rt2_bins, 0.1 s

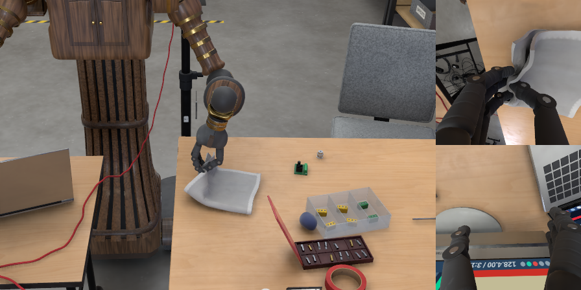R 661 -452 115, 0 0 -100, 0 100 0, 126, tips 0 -75 145, 23 74 147, 0 74 147, -23 74 147. L 509 322 70, 3 -24 -97, 23 95 -23, 1, tips 0 11 145, 23 0 145, 0 -8 149, -23 4 145. Camera 1901 248 1085, -83 7 -56, 7 100 3

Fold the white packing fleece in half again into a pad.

0 128 128 128 128 128 128 0 128 128 128 128 128 128 128 128 128 128 128 128 129 136 131 124 128 128 255 128 128 128 128 128 128 128 128 128 128 128 128
